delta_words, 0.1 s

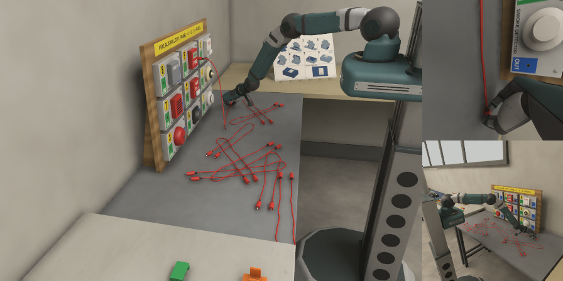R 83 628 1694, 8 69 72, -100 3 9, 1, tips 15 35 124, 16 58 126, 7 44 66. Base. Camera 1442, -2 45 89, 100 4 0

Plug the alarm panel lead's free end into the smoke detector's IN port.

R up 22 tipaway 0 close 1t502510497i502487496m500500498 B500500500
